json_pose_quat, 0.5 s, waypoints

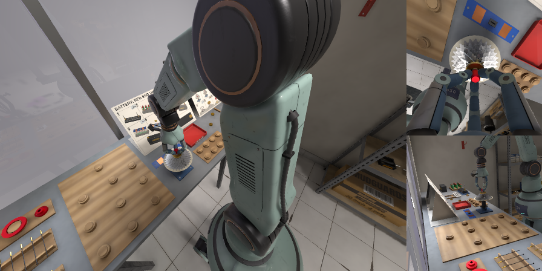R 348 -58 164, -1 0 -100, -14 -99 0, 12, tips 0 -13 146, 14 8 146, -12 7 146. Base. Camera 22 149 673, 42 -52 -74, -77 -63 0
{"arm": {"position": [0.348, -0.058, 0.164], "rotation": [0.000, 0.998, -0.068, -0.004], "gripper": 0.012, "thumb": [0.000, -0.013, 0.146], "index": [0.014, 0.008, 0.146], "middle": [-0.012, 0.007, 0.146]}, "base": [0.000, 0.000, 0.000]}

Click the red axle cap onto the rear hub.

{"arm": {"position": [0.348, -0.058, 0.152], "rotation": [0.000, 0.998, -0.068, -0.003], "gripper": 0.000, "thumb": [0.001, -0.004, 0.142], "index": [-0.002, 0.000, 0.137], "middle": [0.001, 0.001, 0.139]}}
